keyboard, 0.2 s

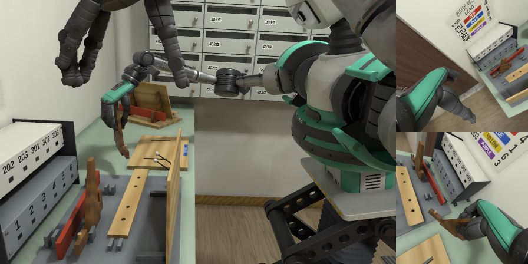R -234 274 824, 4 100 0, -80 3 -61, 5, tips 16 36 124, 21 56 126, 4 55 125, -13 52 122, -27 51 109. L -76 48 329, 1 100 0, 100 -1 -1, 96, tips 15 12 123, 21 -106 124, 4 -106 125, -13 -107 122, -28 -104 102. Base. Camera 423, 2 32 95, 100 -5 0

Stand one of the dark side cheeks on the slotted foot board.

R> d4 f1 w26 q8 x5
